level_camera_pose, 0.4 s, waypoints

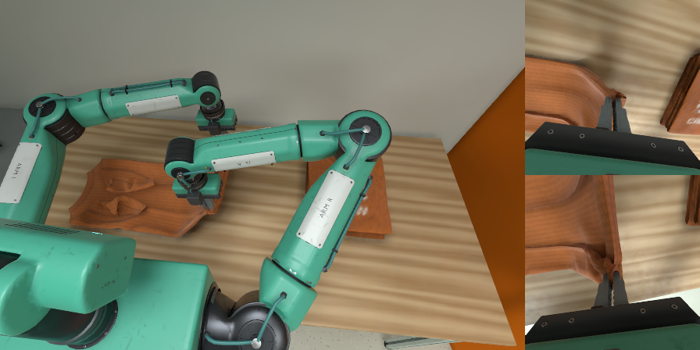R -144 682 366, 11 99 0, 99 -11 -8, 5. L -118 683 600, 13 99 0, 99 -13 -9, 4. Base. Camera 884, 1 83 56, 100 -1 0
R464670342511599500599489492005 L471671400513599500599487491004 B500500500

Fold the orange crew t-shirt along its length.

R453662342517599499598483493000 L459662401519598499598481490000
